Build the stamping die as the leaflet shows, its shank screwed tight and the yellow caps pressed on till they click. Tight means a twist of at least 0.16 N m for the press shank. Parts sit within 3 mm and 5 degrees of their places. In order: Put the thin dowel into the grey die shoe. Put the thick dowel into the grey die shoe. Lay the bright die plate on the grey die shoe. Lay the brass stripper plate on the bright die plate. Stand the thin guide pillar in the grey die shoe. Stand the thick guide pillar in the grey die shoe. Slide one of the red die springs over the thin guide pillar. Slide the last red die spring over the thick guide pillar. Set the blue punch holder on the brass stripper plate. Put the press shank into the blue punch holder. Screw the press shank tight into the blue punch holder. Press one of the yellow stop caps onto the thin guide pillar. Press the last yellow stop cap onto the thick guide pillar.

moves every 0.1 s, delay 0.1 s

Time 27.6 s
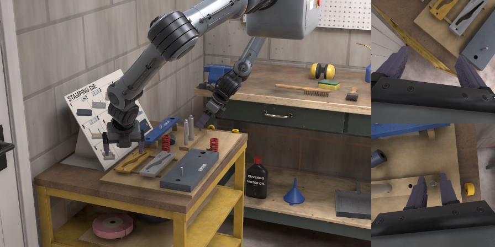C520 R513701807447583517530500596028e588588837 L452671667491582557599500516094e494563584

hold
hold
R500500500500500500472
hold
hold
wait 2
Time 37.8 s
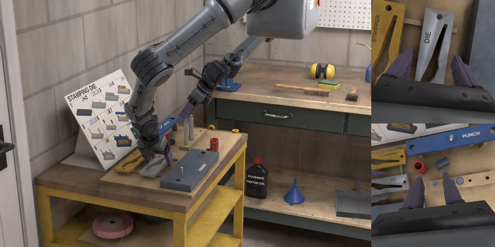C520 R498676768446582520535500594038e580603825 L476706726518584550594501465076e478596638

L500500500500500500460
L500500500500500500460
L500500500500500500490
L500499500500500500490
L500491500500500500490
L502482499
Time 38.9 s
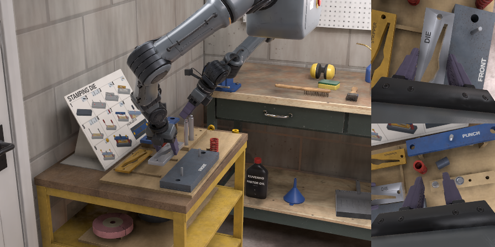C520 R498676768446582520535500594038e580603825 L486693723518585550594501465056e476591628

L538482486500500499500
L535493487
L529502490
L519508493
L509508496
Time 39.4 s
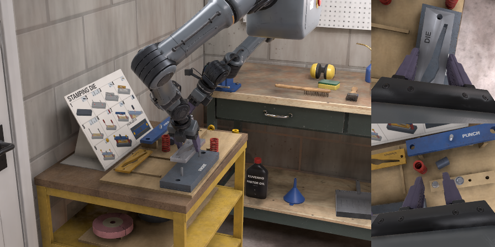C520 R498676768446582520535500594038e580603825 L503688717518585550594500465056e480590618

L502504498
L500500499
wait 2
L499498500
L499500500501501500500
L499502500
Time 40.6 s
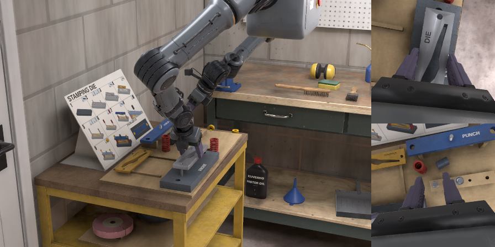C520 R498676768446582520535500594038e580603825 L505694716519584551593500464056e482593618

L500505499
L500505499499500500500
L500498500500500500500
hold
hold
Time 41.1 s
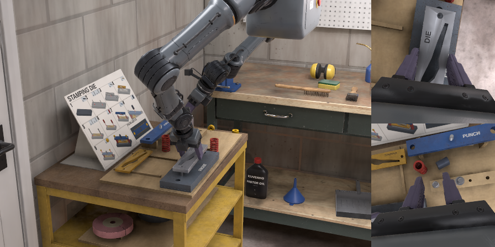C520 R498676768446582520535500594038e580603825 L505695715519584551594500465056e482593618

L500497501500500500500
hold
hold
L499495500499500500500
L499494500498499500500
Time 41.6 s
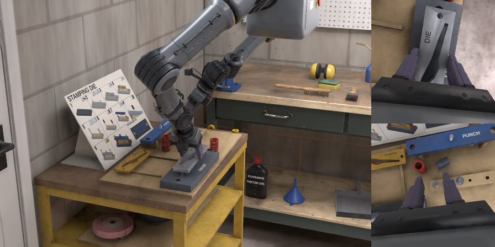C520 R498676768446582520535500594038e580603825 L505695716519584551594500465056e482594619

L499496501
L500498502499500500500
hold
L499498501500499500500
L498498500
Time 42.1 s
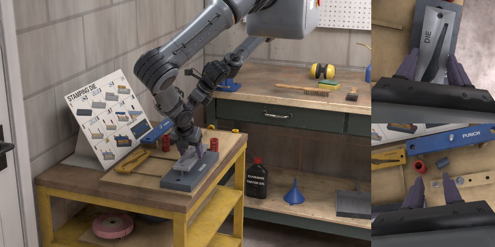C520 R498676768446582520535500594038e580603825 L505695716519586548594499465056e482593620

L498499499500499500500
L498499498
L498499497
L499498497499501500500
L500498498499502500500
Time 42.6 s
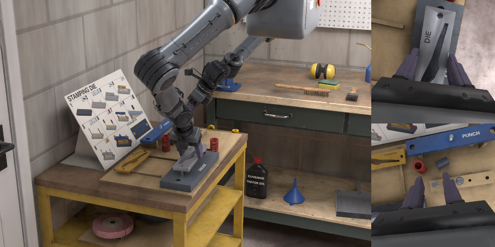C520 R498676768446582520535500594038e580603825 L505695716518585549594499466056e482593619

L501498499
L502499500499501501500
hold
L501498502500501500500
L500497502
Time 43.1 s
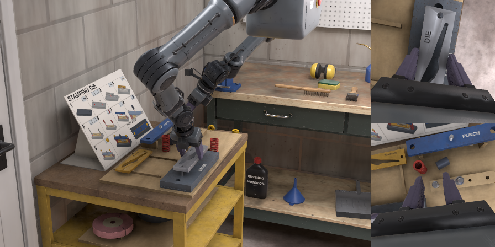C520 R498676768446582520535500594038e580603825 L506695715518586547593499465056e481593620

L500497502
L500497502500499500500
L499498502
L499498501499499500500
L499498500498500501500
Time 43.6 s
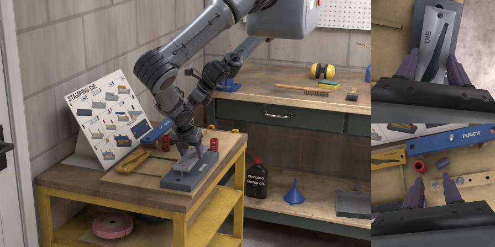C520 R498676768446582520535500594038e580603825 L506695716518586547594499465056e481594621

L499498499
hold
hold
hold
L499498500
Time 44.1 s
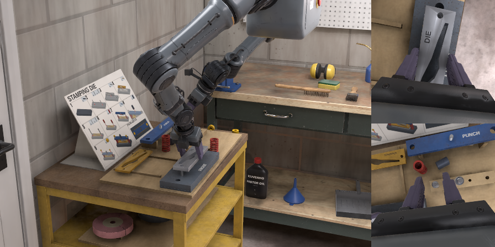C520 R498676768446582520535500594038e580603825 L505695716518587545594499465056e481594621

L499500500
L499502500501499500500
L499502499
L499502499
L499503500
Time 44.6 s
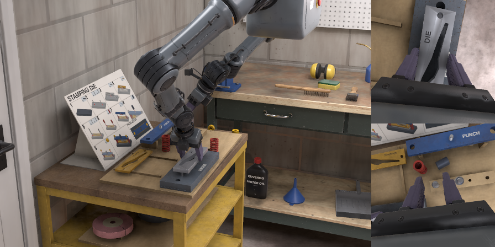C520 R498676768446582520535500594038e580603825 L505697716517587546594500466056e482594621

L500503500
L500502499
L500502499
L499503500
L499503500
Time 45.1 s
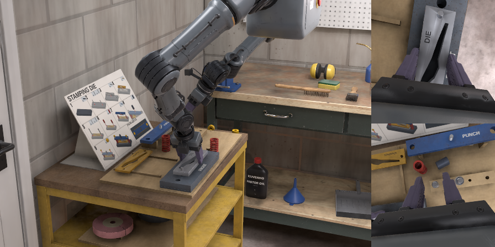C520 R498676768446582520535500594038e580603825 L505700716517587546594500466056e482596622

L499502500
L500502500
L499502500
hold
L500497500
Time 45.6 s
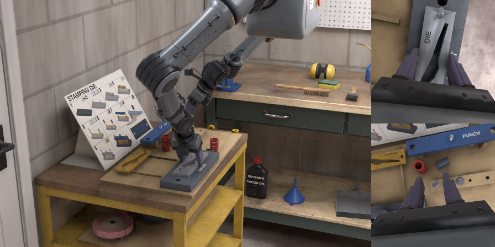C520 R498676768446582520535500594038e580603825 L505701716517587546594500465056e483596623

hold
hold
hold
hold
hold
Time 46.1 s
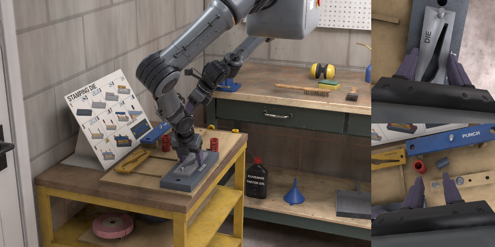C520 R498676768446582520535500594038e580603825 L505701716517587546594500466056e483597623

L499498500500500500520
L499500501
hold
hold
hold
L500495498
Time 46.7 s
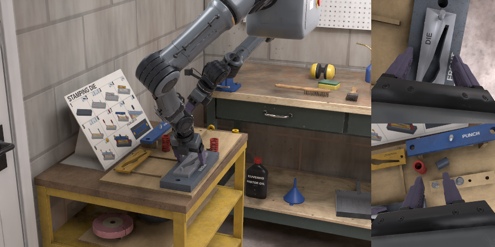C520 R498676768446582520535500594038e580603825 L505701716517587546594500466076e483596623

L500486499
L491480502
L479479507501500499500
L466482513502500499500
L456489516502500499500
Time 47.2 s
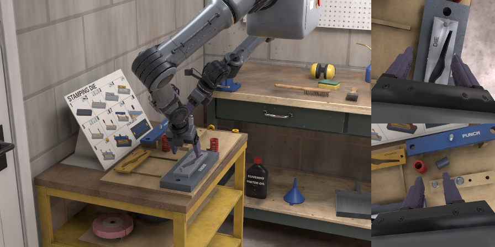C520 R498676768446582520535500594038e580603825 L499693718518587547594499466076e480592622

L451496518502500499500
L449500519502500500500
L450502519502501500500
L450503518502500499500
L453507517502500499500
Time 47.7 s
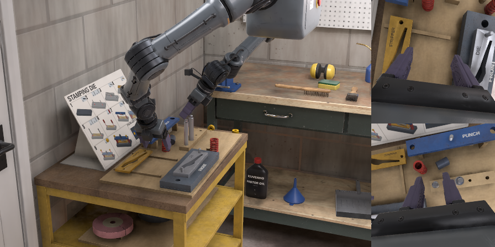C520 R498676768446582520535500594038e580603825 L475691727519585550594500465076e474589632

L458511515
L468513512501500500500
L478514508
L488512503
hold
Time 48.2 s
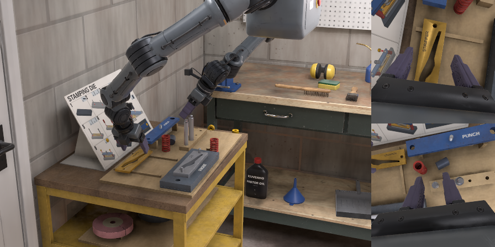C520 R498676768446582520535500594038e580603825 L454698734520583552594499465076e473591649

L499501500
hold
hold
L501503500
L501508500
L501512501500500501500
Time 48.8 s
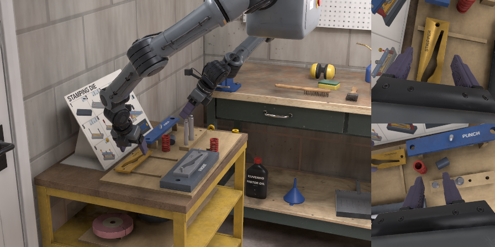C520 R498676768446582520535500594038e580603825 L453699734520583552594500465076e474592651

L500515501
L501514501
L501511500
L500506500
hold
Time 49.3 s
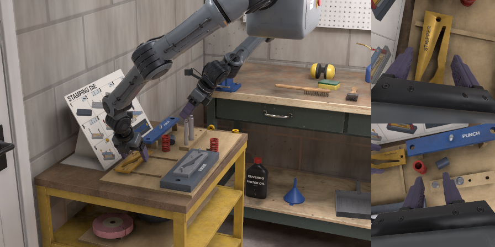C520 R498676768446582520535500594038e580603825 L454706735519583552594500465076e477596656

hold
L500500501500500500460
L500500501500500500460
L500499500500500500460
hold
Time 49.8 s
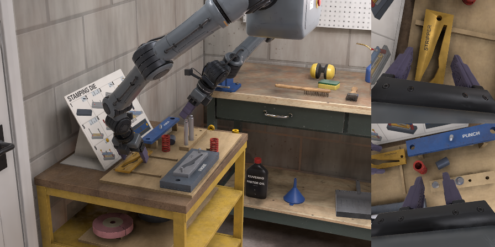C520 R498676768446582520535500594038e580603825 L454706735519583552594500465075e477596657

L500500500500500500460
L500500500500500500460
L500500500500500500490
L500495500500500500490
L500486500500500500490
